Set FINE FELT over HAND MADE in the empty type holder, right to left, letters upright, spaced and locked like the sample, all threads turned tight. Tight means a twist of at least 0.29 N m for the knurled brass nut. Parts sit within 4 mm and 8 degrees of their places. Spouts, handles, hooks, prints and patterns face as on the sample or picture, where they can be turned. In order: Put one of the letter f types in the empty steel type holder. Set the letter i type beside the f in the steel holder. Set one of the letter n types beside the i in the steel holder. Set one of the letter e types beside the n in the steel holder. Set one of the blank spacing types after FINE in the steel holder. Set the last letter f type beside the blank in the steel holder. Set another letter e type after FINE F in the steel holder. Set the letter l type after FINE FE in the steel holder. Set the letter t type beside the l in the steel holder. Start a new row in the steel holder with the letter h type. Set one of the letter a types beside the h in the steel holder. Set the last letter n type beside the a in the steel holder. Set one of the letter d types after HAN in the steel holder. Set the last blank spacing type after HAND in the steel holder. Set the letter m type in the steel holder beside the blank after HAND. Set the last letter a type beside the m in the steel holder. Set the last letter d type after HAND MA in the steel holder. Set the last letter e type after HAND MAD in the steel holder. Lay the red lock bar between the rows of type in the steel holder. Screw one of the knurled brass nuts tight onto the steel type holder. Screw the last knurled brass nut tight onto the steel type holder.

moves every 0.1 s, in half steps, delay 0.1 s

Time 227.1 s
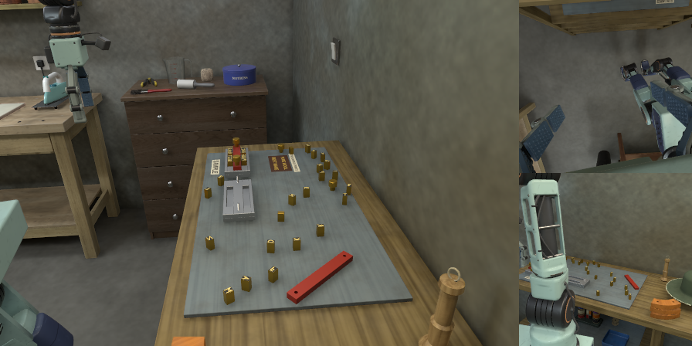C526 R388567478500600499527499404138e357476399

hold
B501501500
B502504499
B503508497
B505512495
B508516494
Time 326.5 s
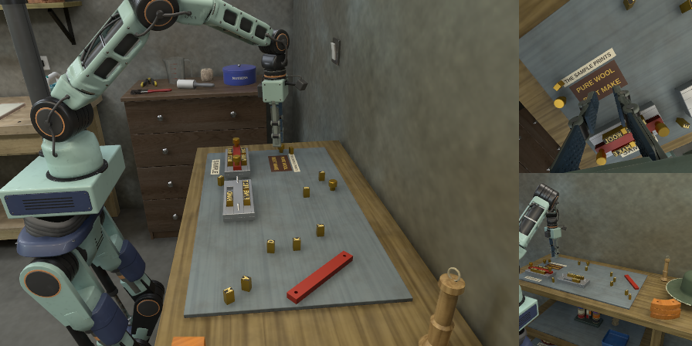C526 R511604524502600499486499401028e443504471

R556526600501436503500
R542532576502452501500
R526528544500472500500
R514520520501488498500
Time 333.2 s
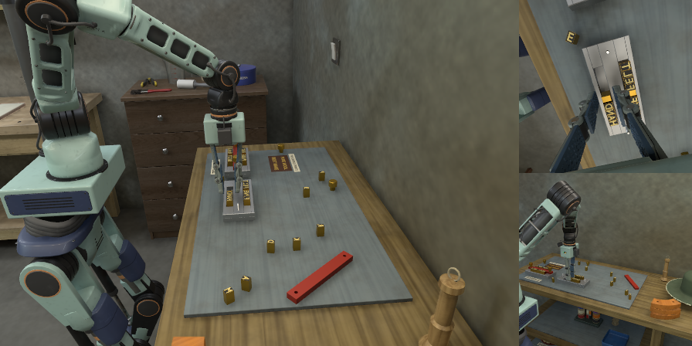C526 R476611465500600500600500508028e411499423

R507472426500488500500e462510464
R508488394500482500500e460522453
R509498375500478500500e460530448
R509500369500478500500e464534450
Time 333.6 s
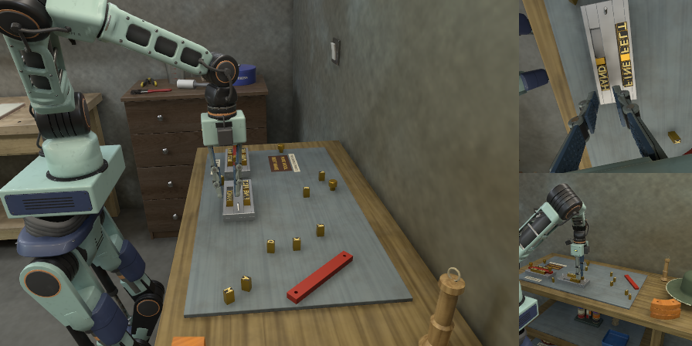C526 R477607447500600500598500519028e404502416

R509500369500478500500e468536454
R509500369498478499500e475538458
R509500369498478499500e480540462
R510502367498478499500e488542465
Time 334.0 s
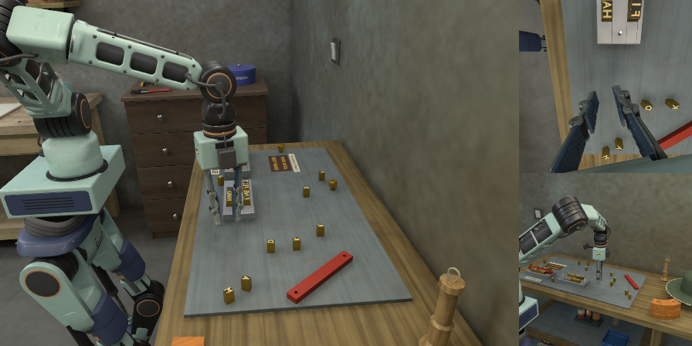C526 R479607414500600501593500537028e395513403

R511502371497478501500e495542468
R511504371497478501500e502544473
R510508388498480499500e506540479
R509512416498484499500e508532484
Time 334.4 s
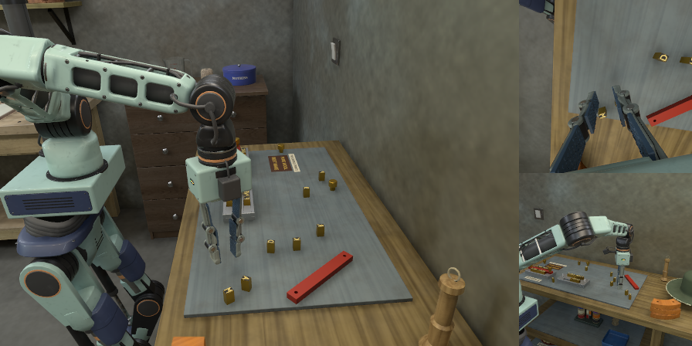C526 R480608386499600502586500551028e395523397

R505514448498490499500
R504514478
R502508494
hold
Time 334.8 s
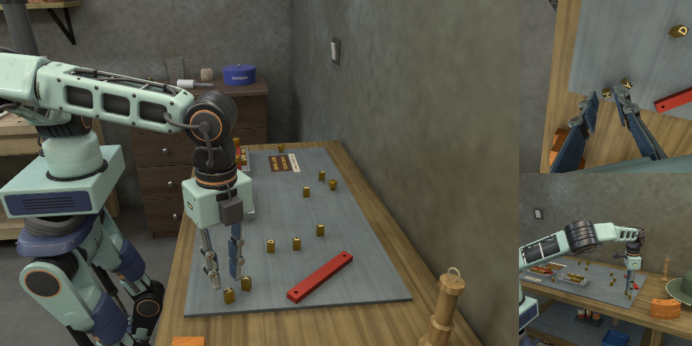C526 R481611379499600501583500555028e396526395

R501500503498500499500
hold
hold
R500510500
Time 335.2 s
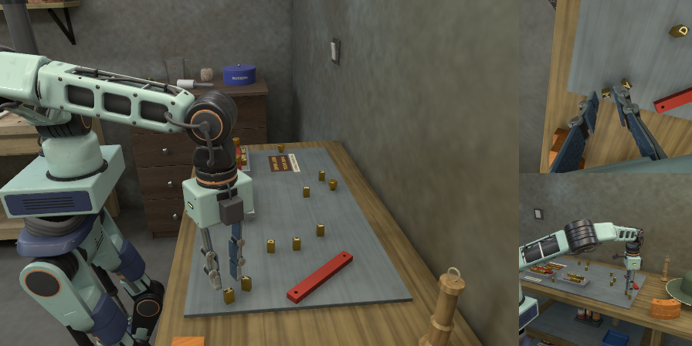C526 R481611379499600500583500555028e396526395

R500520500
R500524500500502500500
R500524500
R500518500
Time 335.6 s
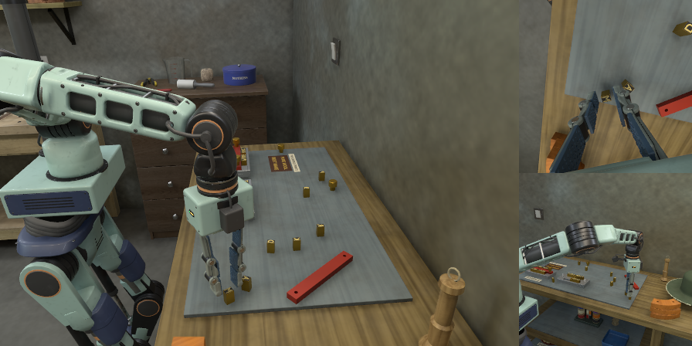C526 R481616379499600500584500554028e397527394

R500512500
hold
hold
R500500500
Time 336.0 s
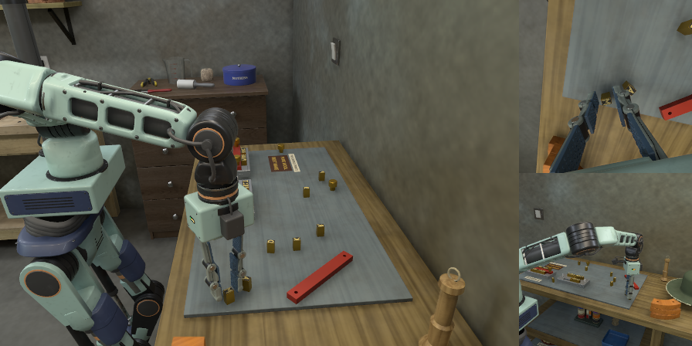C526 R481617379499600500584500554028e397528394

hold
R500500500500500500481
hold
hold
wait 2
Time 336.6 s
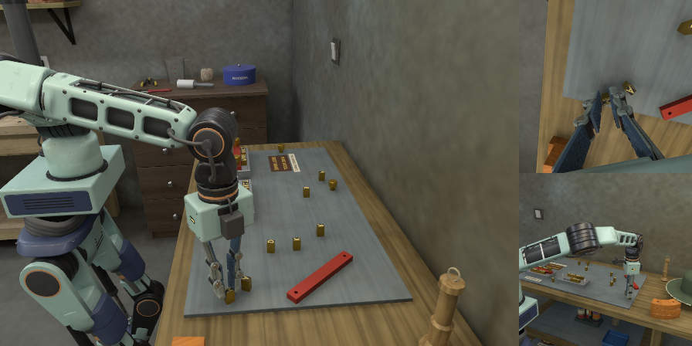C526 R481617379499600500584500554015e397528394

R500500500500500500494
R500498500
R499486502
R500472504
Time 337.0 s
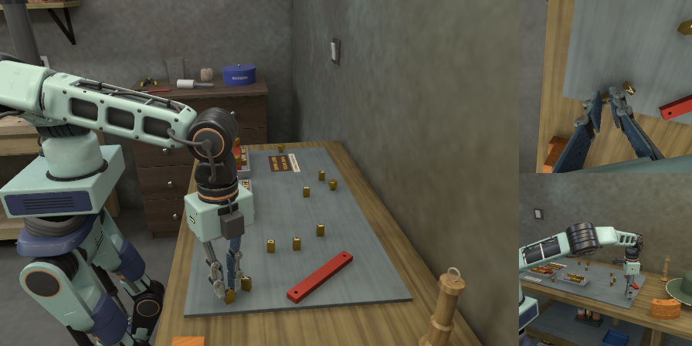C526 R481617379499600500584500554015e397527394

R498458521500504500500e492478510
R496448544500508500500e490468515
R494452577500512500500e490456522
R492464604500516500500e492452527
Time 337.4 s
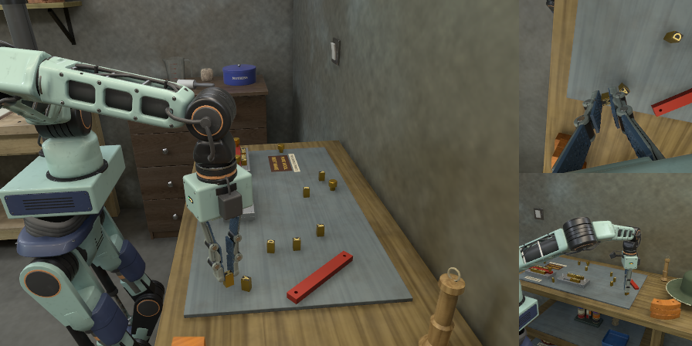C526 R481609384500600500585500552015e395523396

R491482619502518501500e498454529
R490494621502518501500e506460530
R492500621502520501500e512464530
R492500623502520501500e517464534
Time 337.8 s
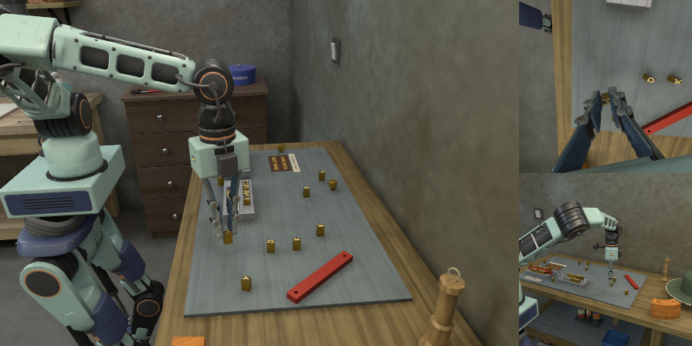C526 R479604412500600499592500539015e395510405

R492500623502520501500e520466538
R490500622502520501500e526468540
R490500621502520501500e529468541
R492498623502518501500e532470544
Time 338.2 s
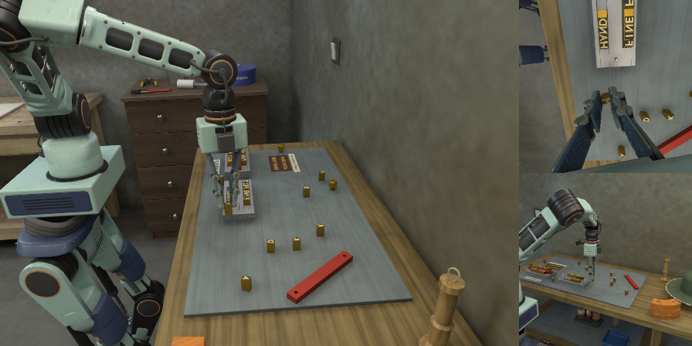C526 R477604439499600499597501524015e401502414

R493500619502518501500e536474546
R493504609502518501500e534480545
R494508583503514499500e530486535
R495510558503510499500e521494523
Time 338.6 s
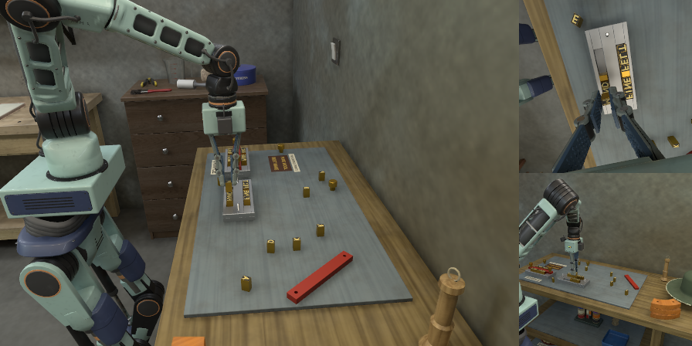C526 R476604464499600499599501511015e409497424

R498508529
R499506508
hold
hold
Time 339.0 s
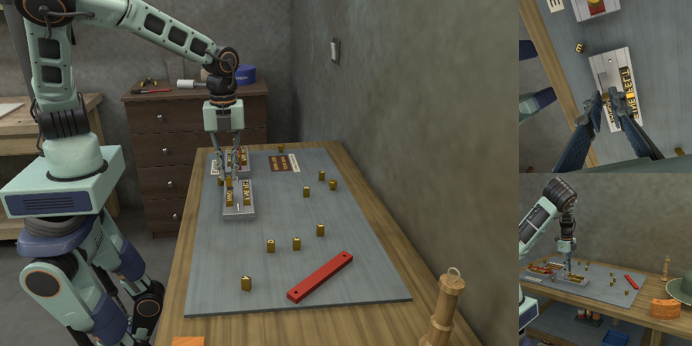C526 R476606470499600500600500507015e410497426

hold
R502514501
R502526501
R503526499
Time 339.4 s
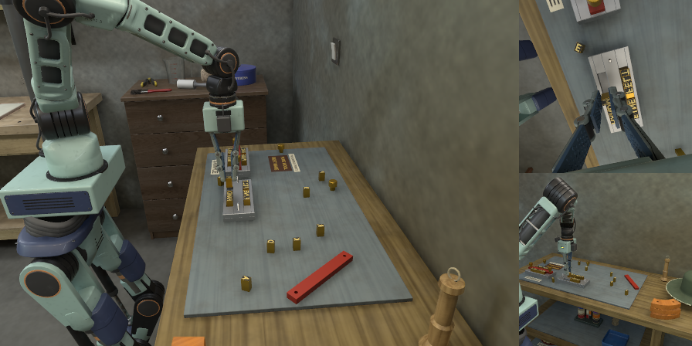C526 R476608470499600501600501507015e412498425

R501520498
R499518497
R499516497
R501512498
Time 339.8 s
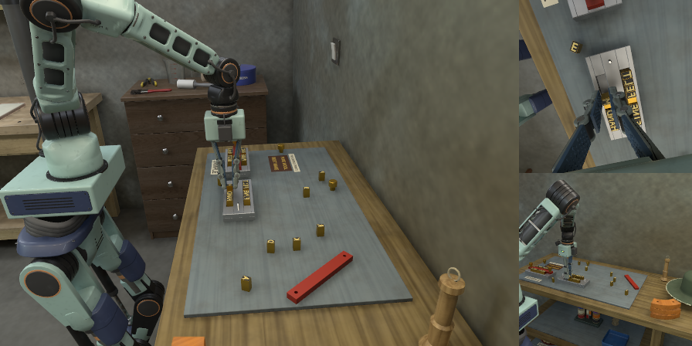C526 R476612469500600501600500507015e413499425

R501508498
R501504498
hold
hold
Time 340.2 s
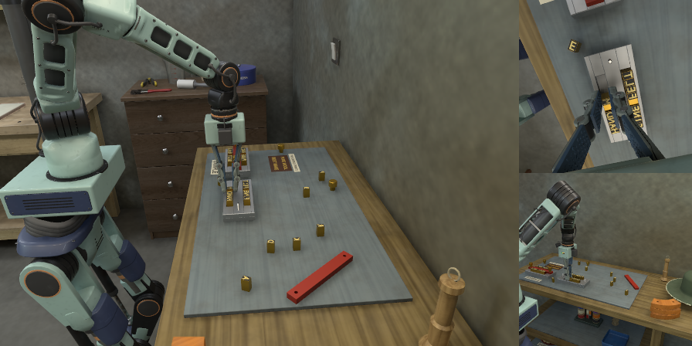C526 R476614469500600501600500508015e414500425

R501504498500500500513
hold
R501502498
hold
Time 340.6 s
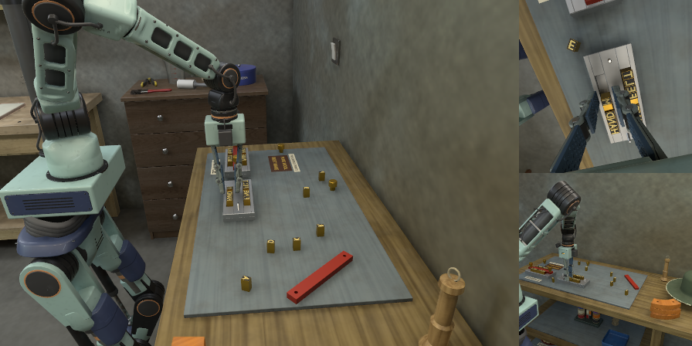C526 R476614469500600501600500507028e414500424

R500492500
R500482500
R500474500
R500468500
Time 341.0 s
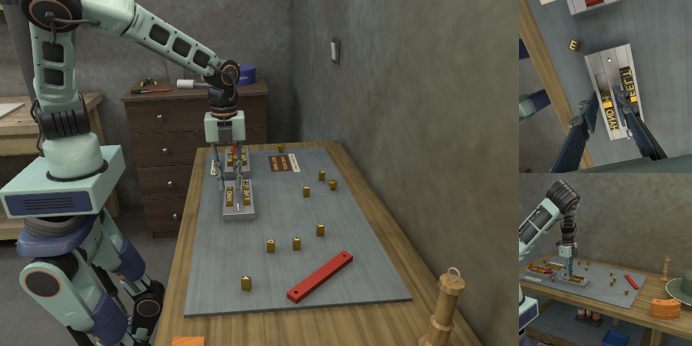C526 R476611469500600501600500507028e412499425

R502472484499504502500
R506486462499506502500e486502486
R512496434500510500500e482510474
R520500403500516500500e477514465
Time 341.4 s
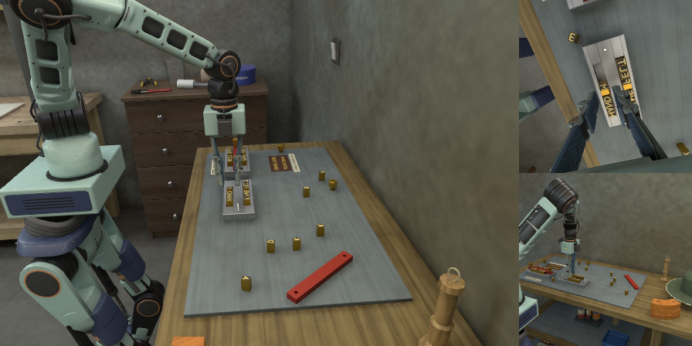C526 R477607463499600500600501504028e410498424

R523500383500518500500e476518463
R524502374500520500500e477520464
R524502374498520499500e483524466
R523500372498520499500
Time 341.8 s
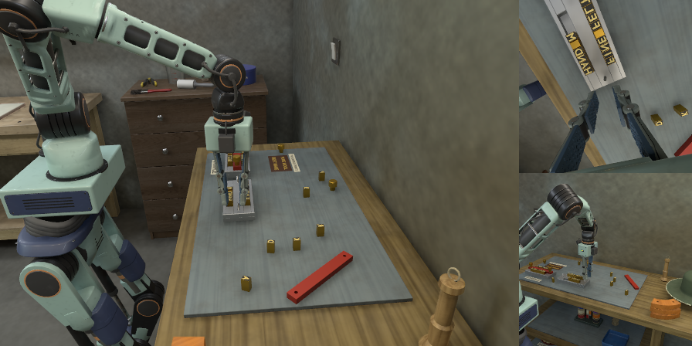C526 R481607437499600501599501490028e405502416

R524500376498520499500
R524500374498520499500
R524502374498520499500e507538471
R525504379498520499500e511542470
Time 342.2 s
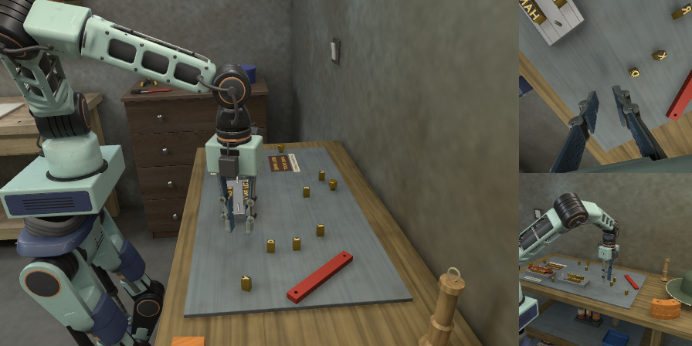C526 R487607406499600501596501473028e404511407

R521508395498516499500e516538476
R517512423498512499500
R511514453498508499500
R507512481
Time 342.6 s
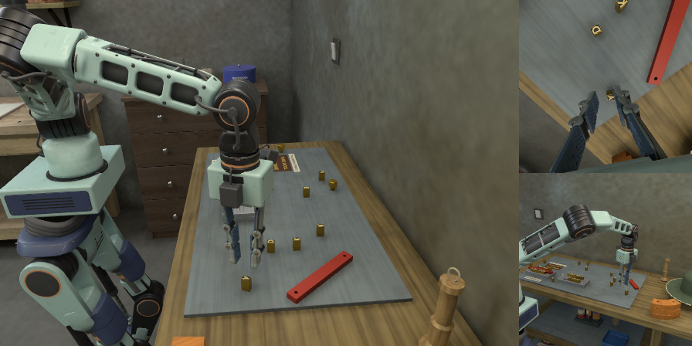C526 R490610387499600502593502463028e407518403

R501508496
hold
hold
hold
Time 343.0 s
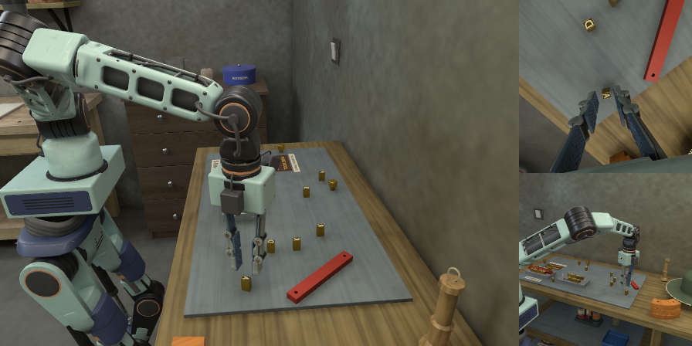C526 R490611387499600501593501463028e407518403

R502510501
R502520501
R500526500500502500500
R500524500
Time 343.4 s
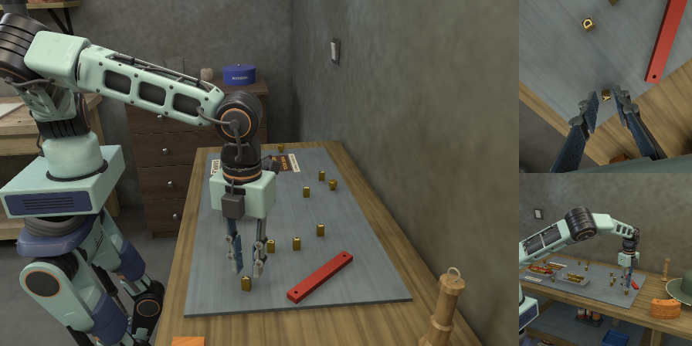C526 R490614387499600501593501463028e408520402

R500518500
R500512500
R500506500
hold
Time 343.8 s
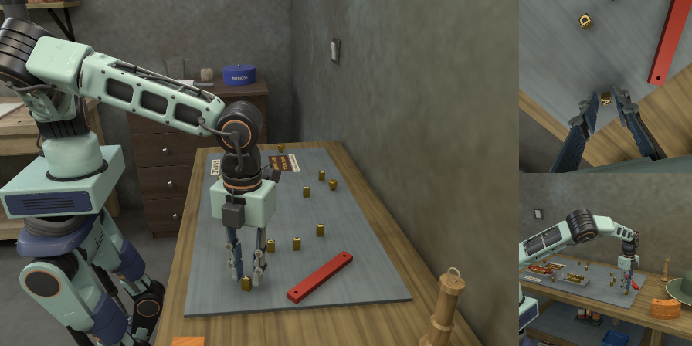C526 R490617387499600501593501462028e408521402

hold
R500500500500500500481
hold
hold
hold
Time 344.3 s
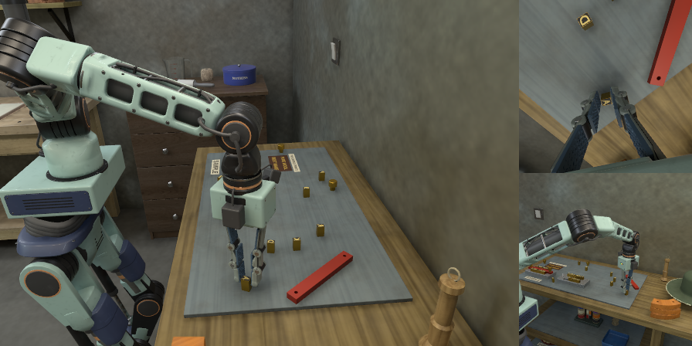C526 R490617387499600501593501462016e408521402

hold
R500500500500500500494
R500496500
R499484502
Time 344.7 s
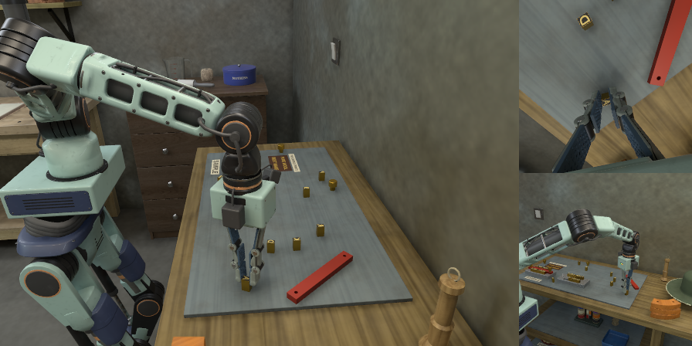C526 R490617387499600501593501462015e408521402

R499470508500498500500
R495454530500496500500e487474512
R489444556500492500500e480462518
R482452587500486500500e479452526
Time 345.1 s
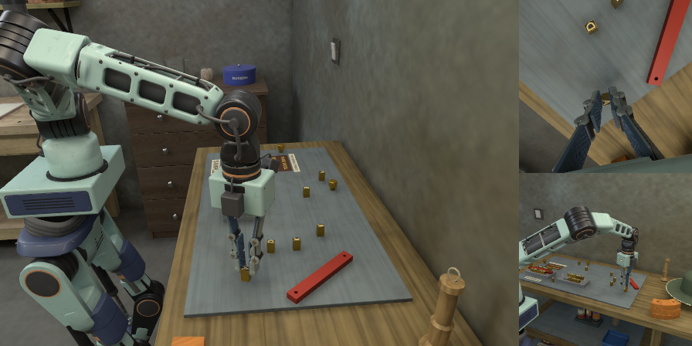C526 R490611390500600501593501464015e406517404

R478470614499482502500e482452532
R478488626501480503500e488458532
R477498628502480501500e495466530
R474500629502480501500e499470530
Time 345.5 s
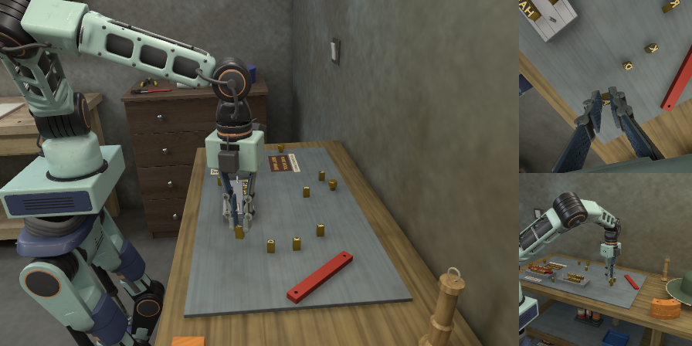C526 R486604413499600499597500476015e403507411

R474500631502480501500e505472532
R476500630502480501500e511476532
R478500631504480501500e519480533
R477500628504480501500e523482535
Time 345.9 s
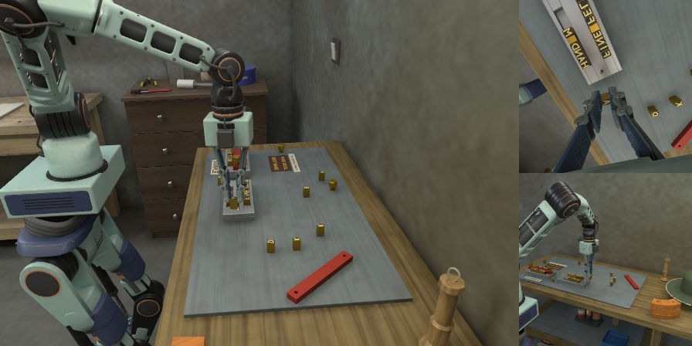C526 R481604442500600499600500491015e403500418

R478502620502482501500e528486534
R482506598502486501500e528492528
R486510570502490501500e524498520
R492510538502494501500e514504508
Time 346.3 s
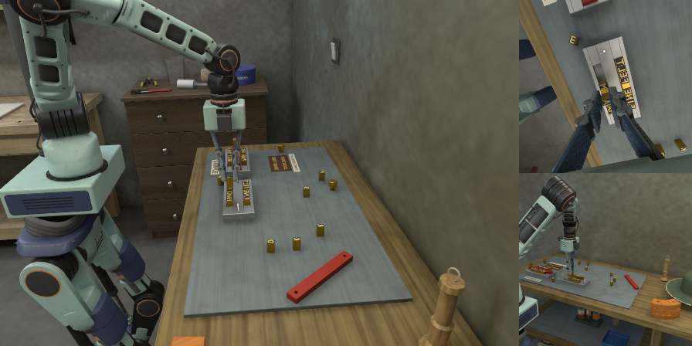C526 R476604468499600500600501505015e410496426

R499508515
hold
hold
hold
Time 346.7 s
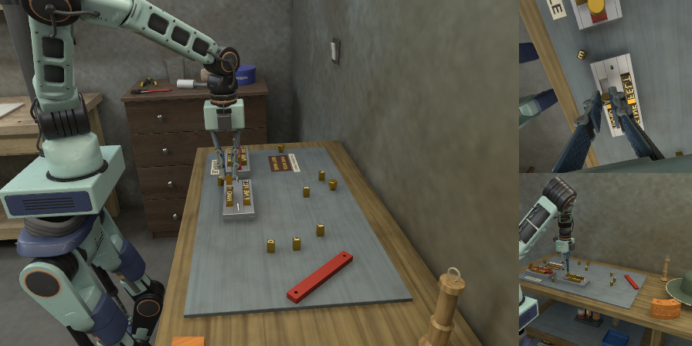C526 R475606473499600500600501507015e412497427

R500512500
R501524498501500498500
R501526498
R499522497
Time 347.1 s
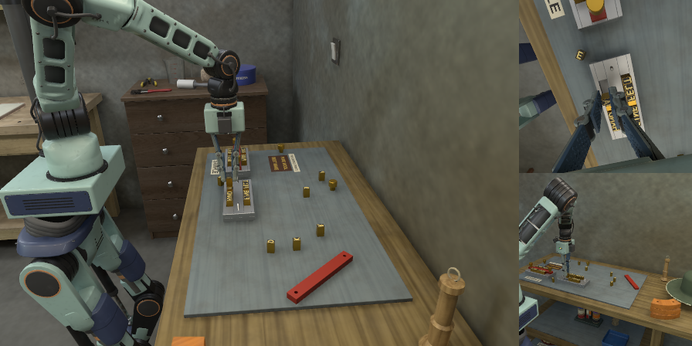C526 R476609473499600501600501507015e413498427

R499518497
R500516496
R501512496
R501508496
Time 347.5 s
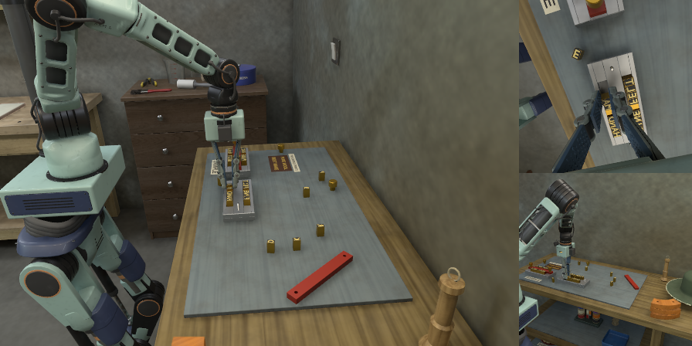C526 R475613472500600501600500507015e415499426

hold
hold
R500502500500500500513
hold
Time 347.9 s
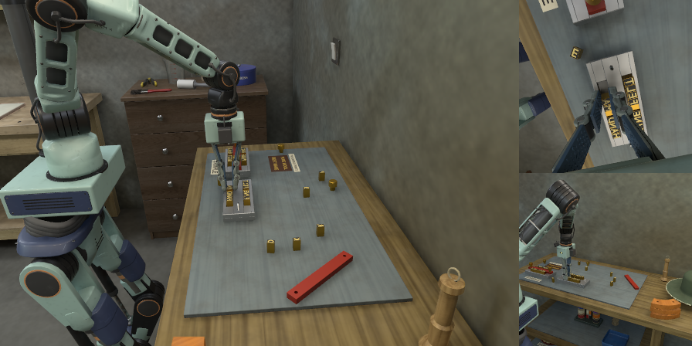C526 R476614472500600501600500507015e415499426

hold
hold
hold
hold
R500492500
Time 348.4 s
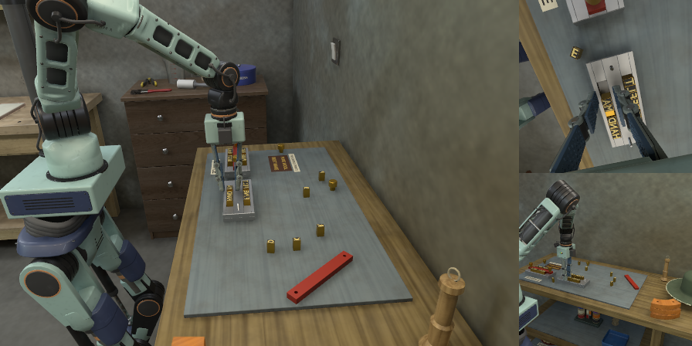C526 R476614472500600501600500507028e415499426

R500480500
R502466494
R505454487
R515458465499504502500e479496488
